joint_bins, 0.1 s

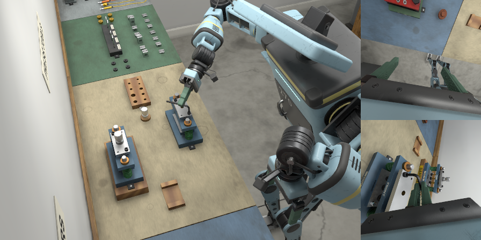R joints 108 76 -99 136 -133 27 126, 465 -191 1044, 64 60 -48, 30 38 88, 5. L joints 146 72 -92 109 112 -116 42, 376 397 1205, 0 0 -100, 0 -100 0, 110. Torso joints 457. Base. Camera 747 845 2060, -18 -67 -72, -95 29 -4

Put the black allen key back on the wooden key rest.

133 128 127 127 140 129 118 0 128 128 128 128 128 128 128 255 128 128 128 128
